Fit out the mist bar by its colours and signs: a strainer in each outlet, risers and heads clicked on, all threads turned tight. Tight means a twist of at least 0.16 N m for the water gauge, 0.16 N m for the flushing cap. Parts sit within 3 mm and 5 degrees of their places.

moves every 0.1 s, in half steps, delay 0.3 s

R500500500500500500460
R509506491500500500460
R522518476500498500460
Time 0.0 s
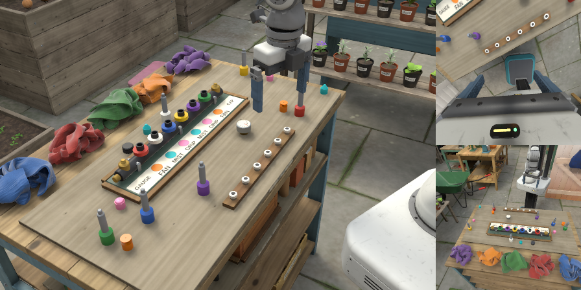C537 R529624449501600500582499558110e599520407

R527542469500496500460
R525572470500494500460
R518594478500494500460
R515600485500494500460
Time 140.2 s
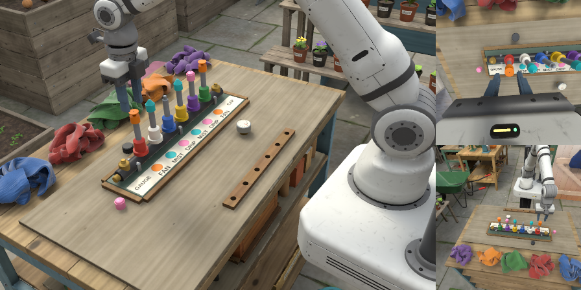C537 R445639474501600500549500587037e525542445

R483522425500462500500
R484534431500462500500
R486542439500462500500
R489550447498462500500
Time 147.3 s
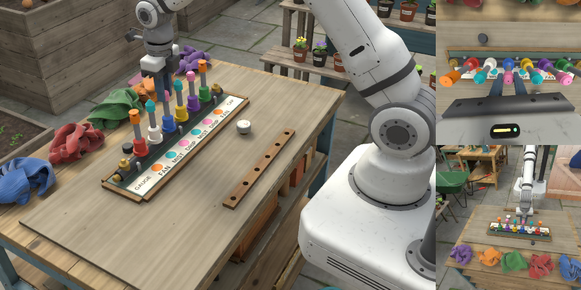C537 R461652501500600500544500590022e528544459

R500496500500500498515
hold
hold
hold
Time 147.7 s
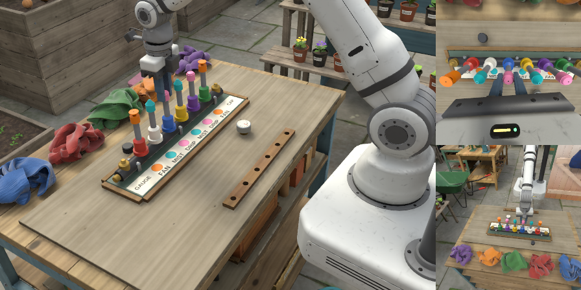C537 R461652501500600500544500590022e529544458

hold
hold
R502488500500500500519
R502466500
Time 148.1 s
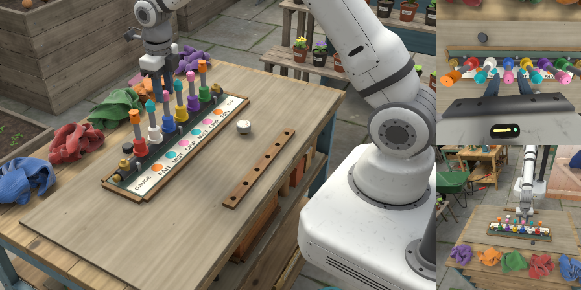C537 R461651501501600500544500590037e528544459

R508454501500502500500
R522460502500506500500
R545474506500512500500
R571490511500520500500
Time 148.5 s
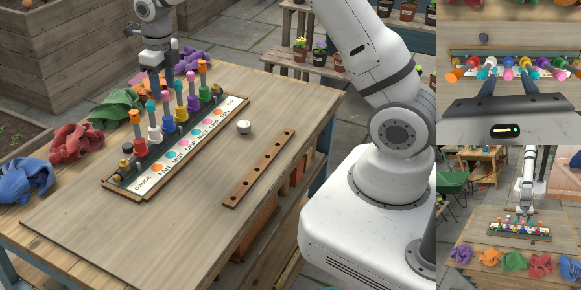C537 R461647501501600500544500590056e530543458

R592500514500526500500
R600506515500528500500
R600514515500532500500
R598522515500534500500
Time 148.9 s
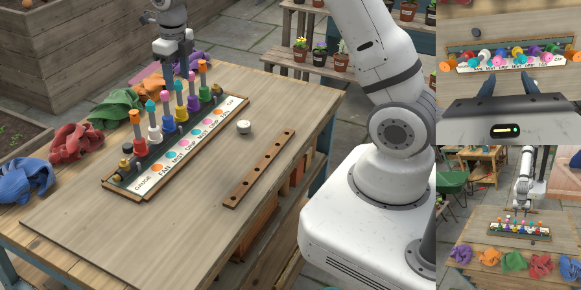C537 R473642503501600500554500584056e537537456

R592534514500534500500
R585546512500534498500
R573560511500534498500
R561572510500532500500
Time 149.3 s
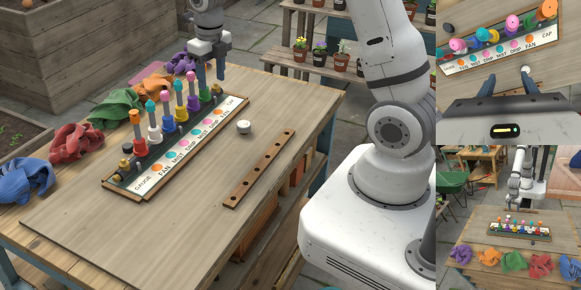C537 R494646506500600500573500569056e549532455

R547582508500528500500
R533588505500526498500
R518580502500522498500
R508562501502514500500
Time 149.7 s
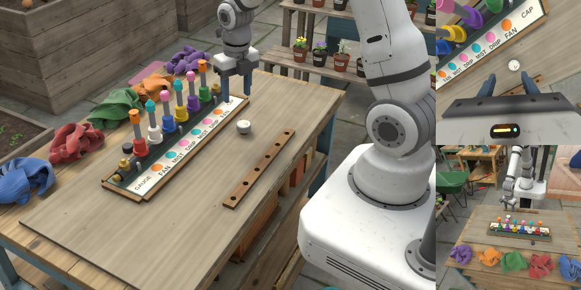C537 R509660508500600499587500549056e552532460

R504538500502508500500
hold
hold
hold
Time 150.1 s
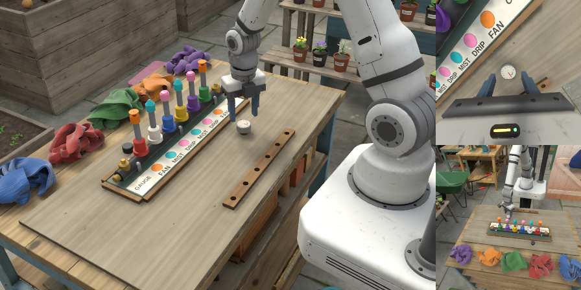C537 R513676509501600500593499536056e547538468

hold
R498514500
R498530500
R500534500498498502500
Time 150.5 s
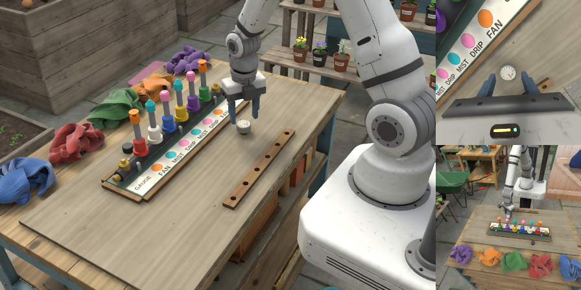C537 R513676509501600500594499535056e546539469

R500528500
R502516500500500500500
R500504500
hold
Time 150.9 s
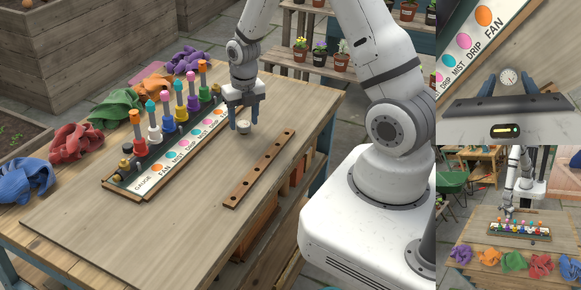C537 R513682509500600499593500536056e543542472

R500498500500500500460
R500500500500500500460
R500500500500500500460
R500500500500500500460
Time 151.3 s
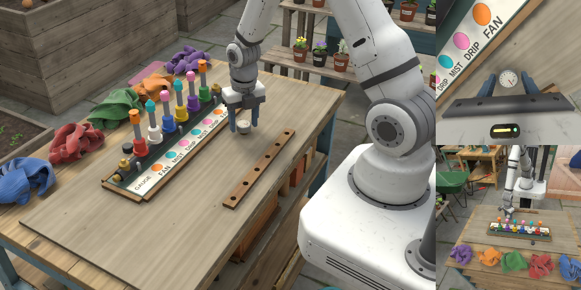C537 R513683509501600499593500536056e542543473

R500500500500500500490
R500500500500500500490
R500500500500500500490
hold
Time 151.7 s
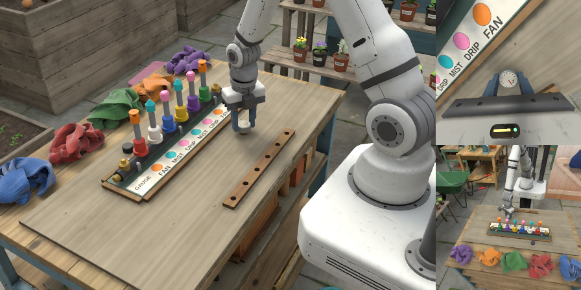C537 R513683509501600499593500536040e542543473

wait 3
R500474500
R498448498
R495422494
R489406491
R479398488
R470402483
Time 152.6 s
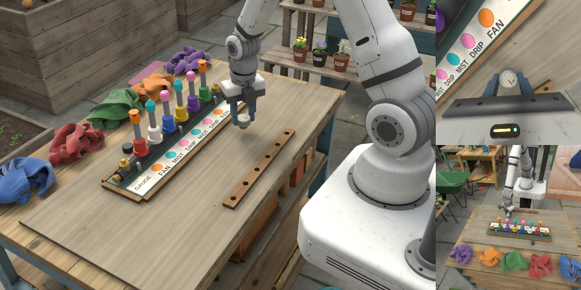C537 R513676508501600499593500536040e545540470

R462408475
R453416470
R443426465
R434434460
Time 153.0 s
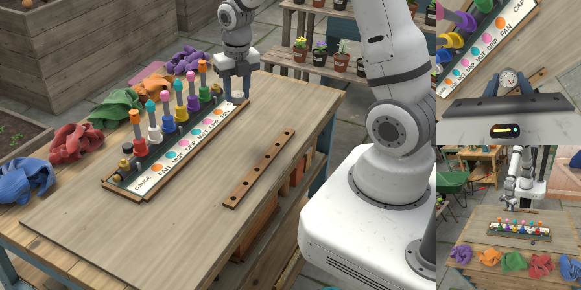C537 R507655505501600500593499536040e552531458

R425444455
R421454451
R417464449
R413472448
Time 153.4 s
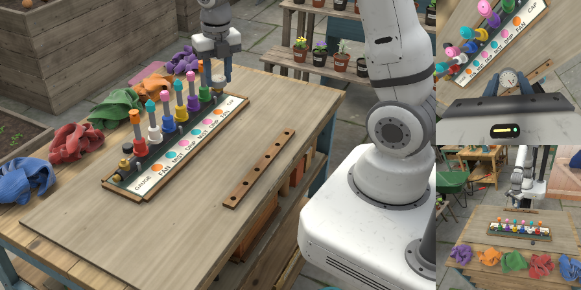C537 R494639497501600500593499536040e554528449

R411480446
R410486444
R410492444
R410498444
